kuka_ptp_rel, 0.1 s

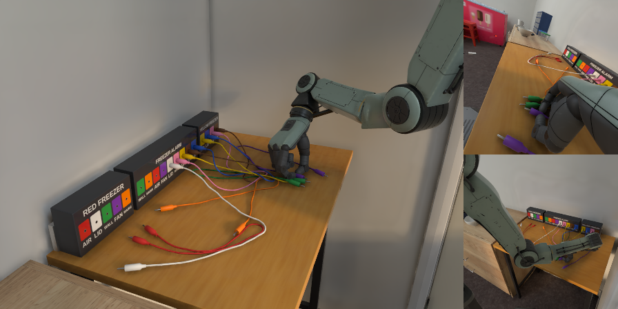R joints 34 12 78 39 -110 -89, 437 -101 -3, -23 17 -96, 40 92 7, 0, tips 23 43 127, 25 67 129, 8 53 82, -13 48 73. Torso joints 721. Camera 131 798 494, 44 -80 -41, -88 -48 0

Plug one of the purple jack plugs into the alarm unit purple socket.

PTP_REL {A1 -0.01, A2 0.03, A3 -0.05, A4 0.00, A5 0.01, A6 0.00}
SET_thumb({thumb_x 0.0, thumb_y 1.1, thumb_z 0.0})
SET_ring({ring_x 0.0, ring_y 0.1, ring_z -0.9})
